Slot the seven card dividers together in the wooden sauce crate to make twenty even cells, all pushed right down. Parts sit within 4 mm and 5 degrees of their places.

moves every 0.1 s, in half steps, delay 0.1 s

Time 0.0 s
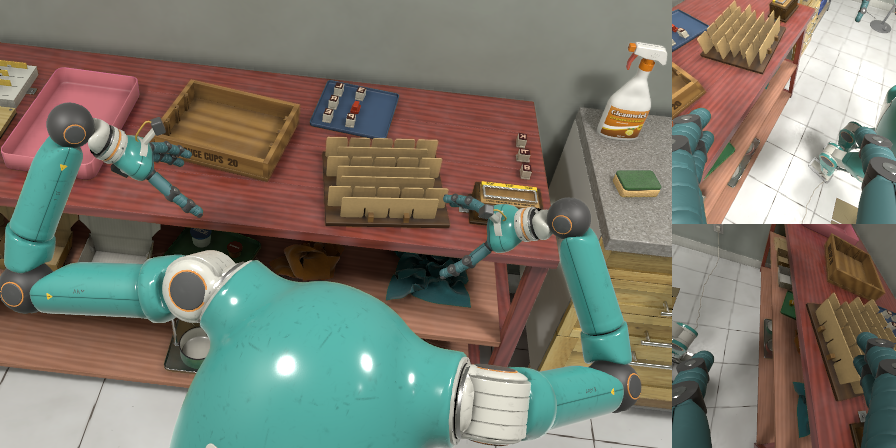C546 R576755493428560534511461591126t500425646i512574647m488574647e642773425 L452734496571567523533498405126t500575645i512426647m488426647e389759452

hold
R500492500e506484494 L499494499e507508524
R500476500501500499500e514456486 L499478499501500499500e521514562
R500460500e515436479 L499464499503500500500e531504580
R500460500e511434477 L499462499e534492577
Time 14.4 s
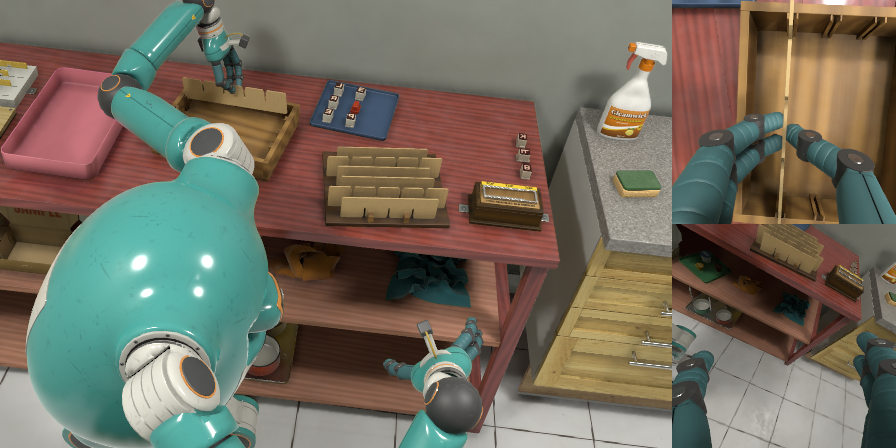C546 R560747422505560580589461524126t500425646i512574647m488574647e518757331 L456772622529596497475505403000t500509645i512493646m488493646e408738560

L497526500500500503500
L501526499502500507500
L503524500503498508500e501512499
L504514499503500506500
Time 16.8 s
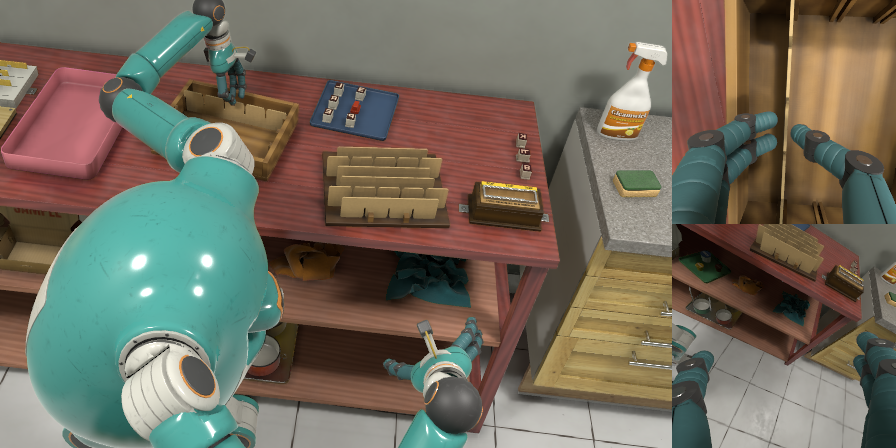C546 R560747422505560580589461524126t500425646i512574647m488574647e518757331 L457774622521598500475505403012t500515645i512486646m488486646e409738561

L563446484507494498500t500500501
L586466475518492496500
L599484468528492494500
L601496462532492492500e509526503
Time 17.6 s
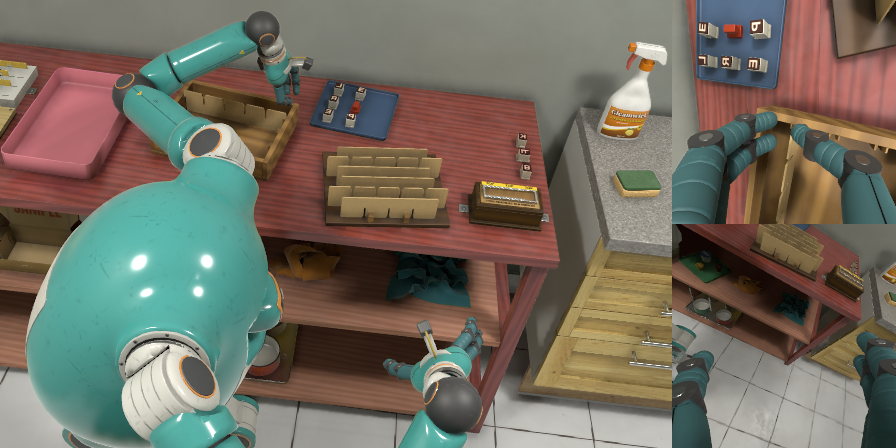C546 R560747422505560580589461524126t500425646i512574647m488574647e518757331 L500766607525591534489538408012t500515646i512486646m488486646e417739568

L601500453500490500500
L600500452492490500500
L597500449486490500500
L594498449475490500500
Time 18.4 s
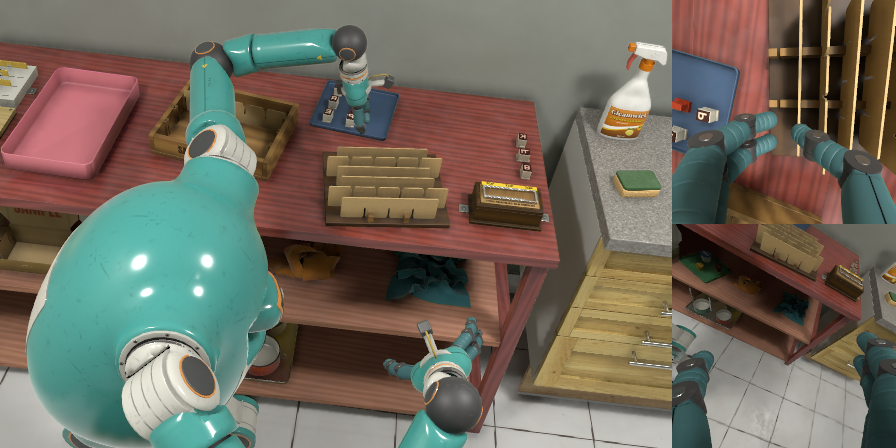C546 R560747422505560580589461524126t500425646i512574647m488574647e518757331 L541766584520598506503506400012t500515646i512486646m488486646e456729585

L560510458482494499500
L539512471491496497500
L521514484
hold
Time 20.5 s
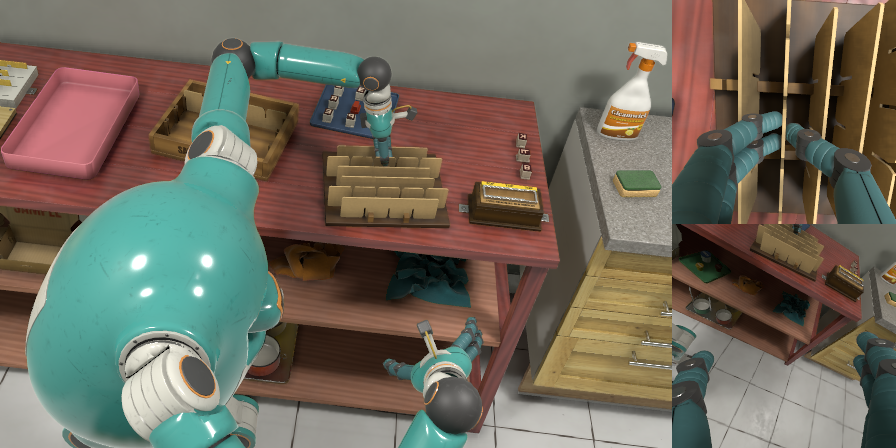C546 R560747422505560580589461524126t500425646i512574647m488574647e518757331 L549782578521598501506500400000t500508646i512491647m488491647e463728585

L500478500t500488494i500509496m500508496
L500456500t500489495
L500436500
L496424504
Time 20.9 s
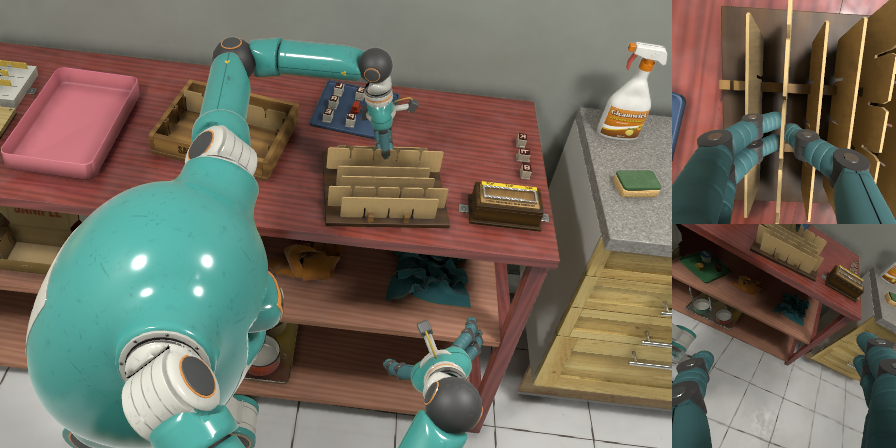C546 R560747422505560580589461524126t500425646i512574647m488574647e518757331 L549773578521598501506500400000t500507645i512491647m488491646e464727585

L486422512503502500500
L459438527508506500500
L434464545514508500500
L419484552523508500500e428520491
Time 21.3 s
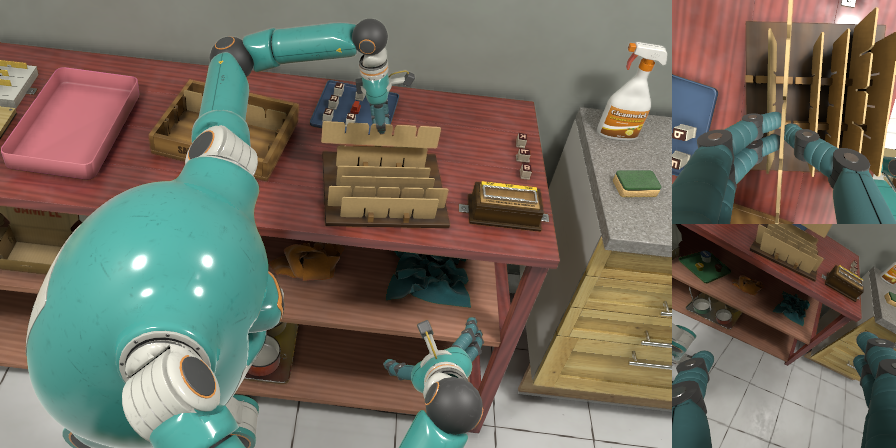C546 R560747422505560580589461524126t500425646i512574647m488574647e518757331 L539759586522597508502508400000t500507645i512492647m488491646e459729585

L412496551533508498500e405502483
L409500548535510498500e401506476
L406500545533510498500e401520467
L403502542524510498500
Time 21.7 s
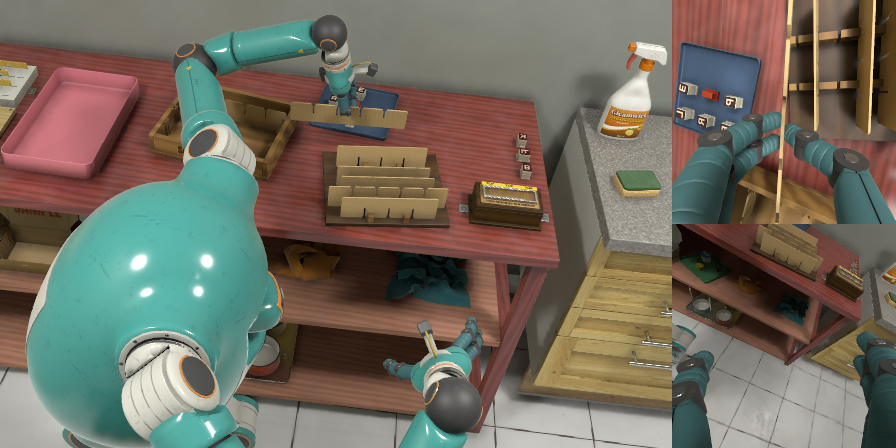C546 R560747422505560580589460524126t500425646i512574647m488574647e518757331 L521759595525593528496530405000t500507645i512492647m488491646e438732580

L399502541516510498500
L397500537507510498500
L396500533501510499500
L394500528493510499500
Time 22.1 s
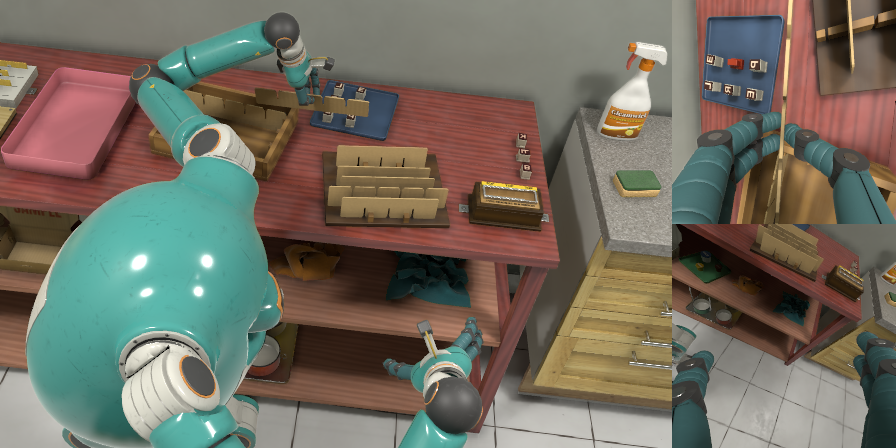C546 R560747422505560580589461524126t500425646i512574647m488574647e518757331 L495759604529590532488536407000t500507645i512492647m488491646e418739568

L394500526486510500500
L394500523477512503500
L394500517468512505500e474492475
L394500514466510506500e477480481
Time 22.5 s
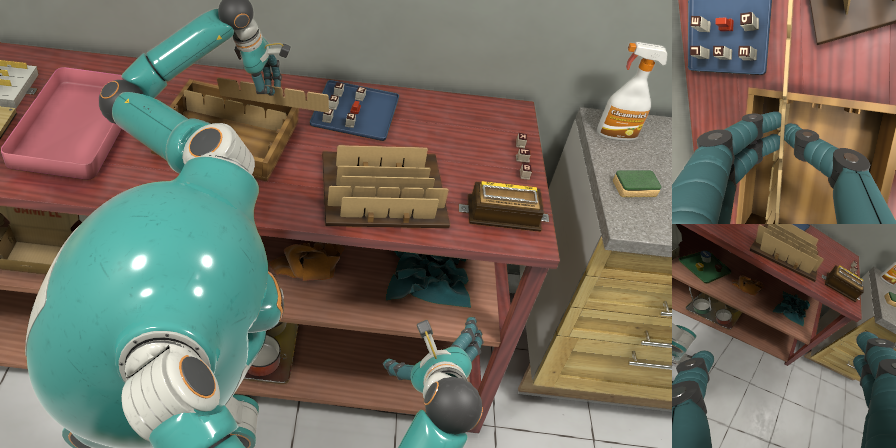C546 R560747422505560580589461524126t500425646i512574647m488574647e518757331 L475759608529595514481520404000t500507645i512492647m488491646e408740559

L401504510470508505500e473456479
L412512504480508503500e470466471
L429518501489506503500
L456520499
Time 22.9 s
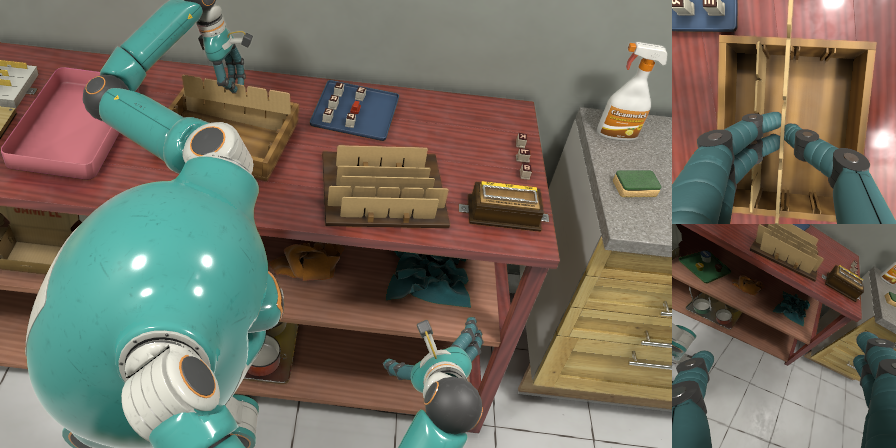C546 R560747422505560580589461524126t500425646i512574647m488574647e518757331 L454762609527596497475504403000t500507645i512492647m488491646e402734554

L480518500499502501500
L494512500
hold
hold
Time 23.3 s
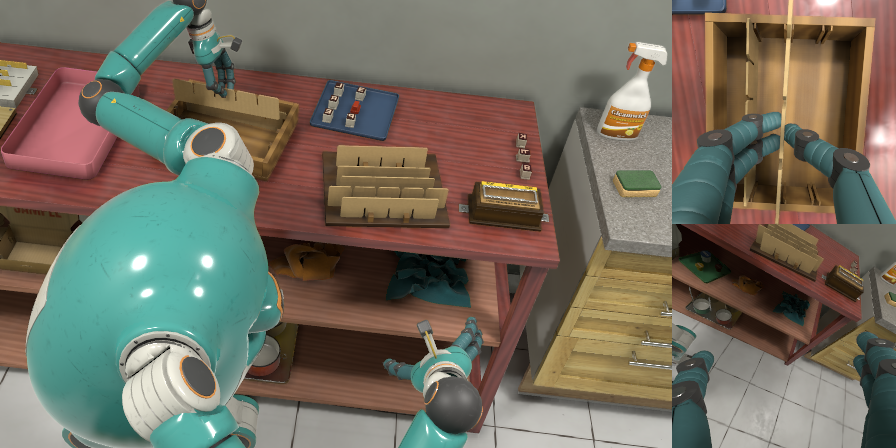C546 R560747422505560580589460524126t500425646i512574647m488574647e518757331 L453764609527596496474503403000t500507645i512492647m488491646e401735552

hold
L499508499500496497500
L499516499500494494500
L499522499
L499526499
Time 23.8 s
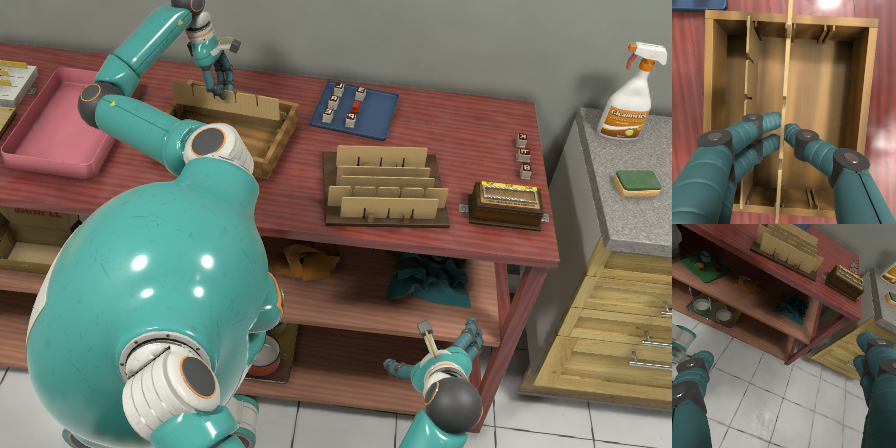C546 R560747422505560580589461524126t500425646i512574647m488574647e518757331 L453766608529596497477504403000t500507645i512492647m488491646e401738551

L496526501
L493524502
L494524500
L500526500501500501500
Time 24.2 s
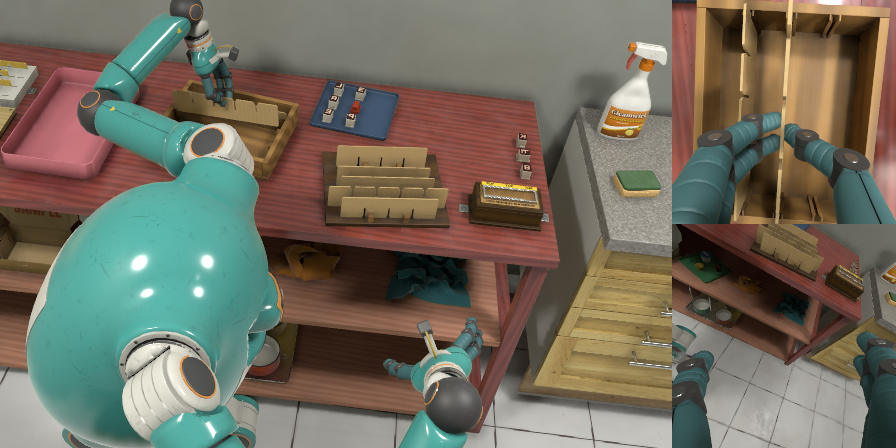C546 R560747422505560580589461524126t500425646i512574647m488574647e518757331 L452772609530595497477504403000t500507645i512492647m488491646e400741549

L501526501502500507500
L504522499503500508500
L503514500
hold
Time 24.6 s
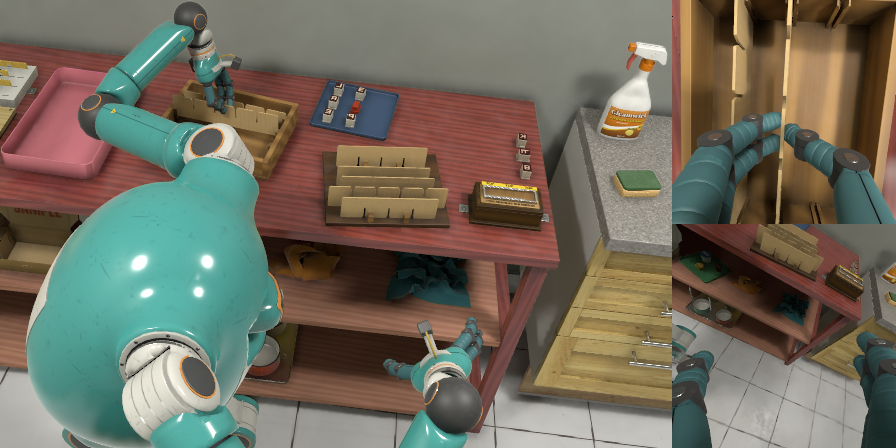C546 R560747422505560580589461524126t500425646i512574647m488574647e518757331 L452777608525597498476504403000t500507645i512492647m488491646e400742549

L500500500
hold
L500502500500500503500
L503510500501500504500
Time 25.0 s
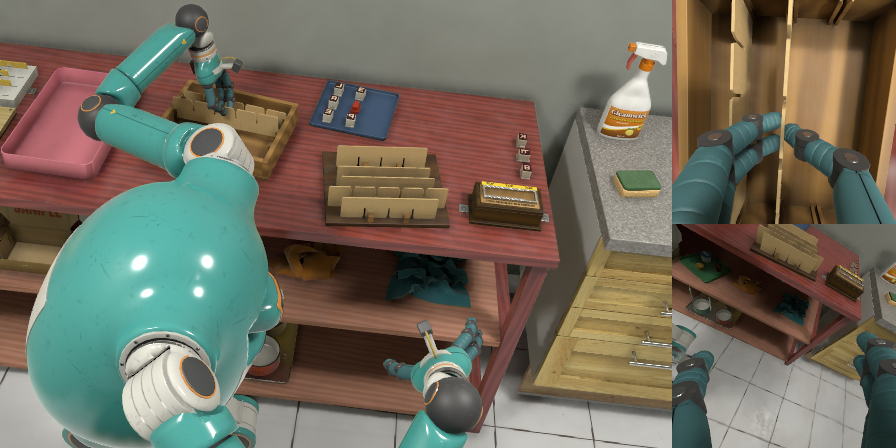C546 R560747422505560580589461524126t500425646i512574647m488574647e518757331 L452777608525597498477504403000t500507645i512492647m488491646e400742549

L504520499502500507500
L504528499e504520499
L503528500t500492497i500507497m500506498e504520499
Lt500497499i500503499m500502499
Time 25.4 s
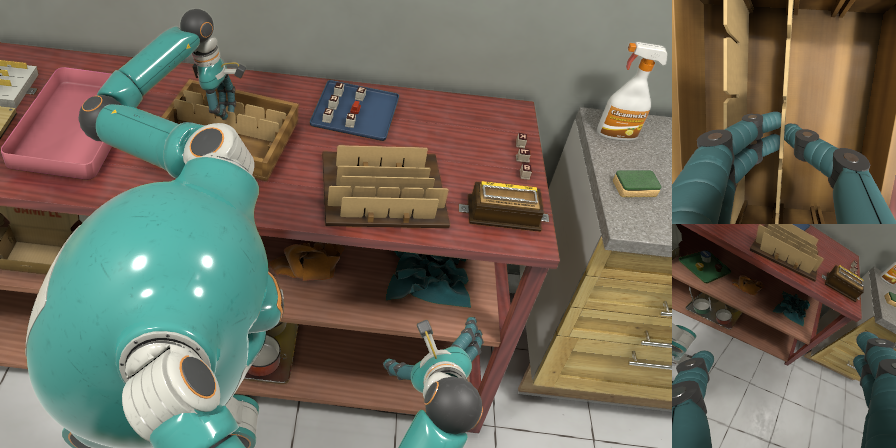C546 R560747422505560580589461524126t500425646i512574647m488574647e518757331 L453782608522598499476504403000t500507645i512492647m488491646e401745549

Lt500501500i500499500m500499500
Lt500502500i500498500m500498500
Lt500503500i500497500m500497500
Lt500504500i500496500m500496500
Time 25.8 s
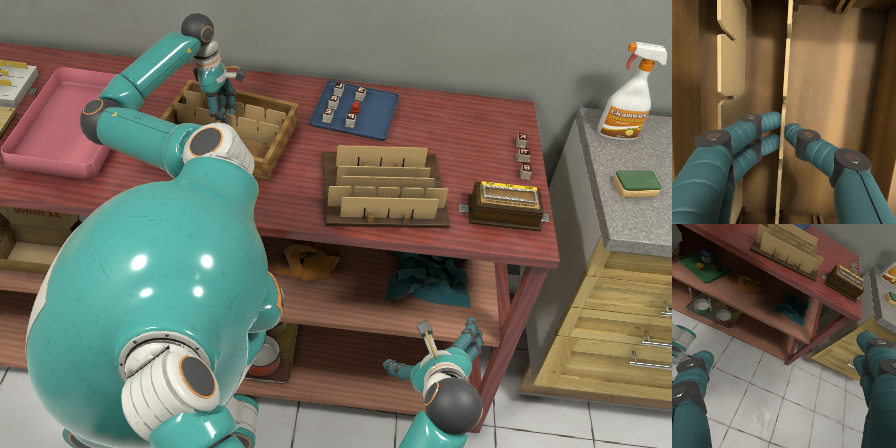C546 R560747422505560580589461524126t500425646i512574647m488574647e518757331 L453783608522598499476504403002t500509646i512490647m488490646e401745549

Lt500507500i500495500m500496500
Lt500505500i500497500m500498500
Li500499500
L500498500
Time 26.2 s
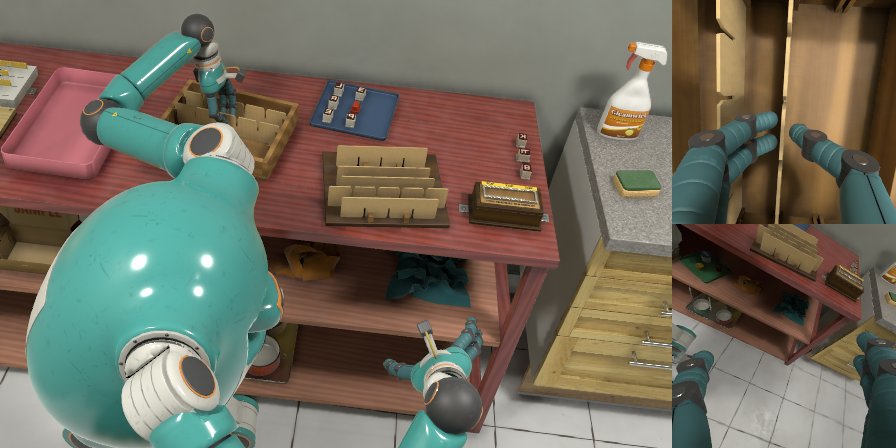C546 R560747422505560580589461524126t500425646i512574647m488574647e518757331 L453783608522598499476504403012t500515646i512486647m488486646e401745549

L500488500
L500476500
L501456499
L507438501
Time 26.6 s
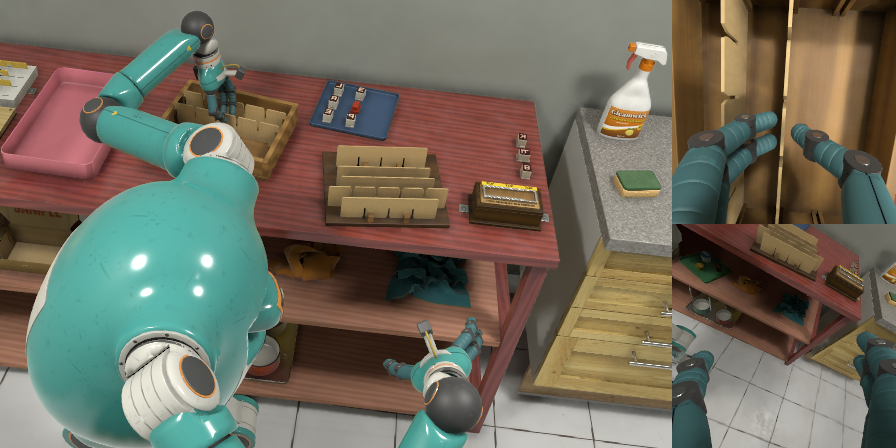C546 R560747422505560580589461524126t500425646i512574647m488574647e518757331 L453778608522598499476504403012t500515646i512486647m488486646e401742550

L534436508503498500500
L567448515506496500500e529478542
L591468516510494498500
L602484513518494496500
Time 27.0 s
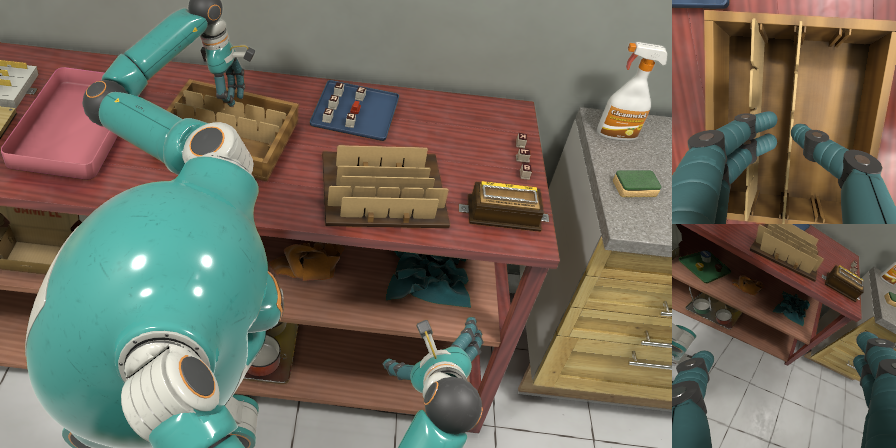C546 R560747422505560580589461524126t500425646i512574647m488574647e518757331 L466766611522597504479509403012t500515646i512486647m488486646e406736558

L608494507525494494500
L609500500531494494500e536516532
L610502493531492494500
L610502484530492495500
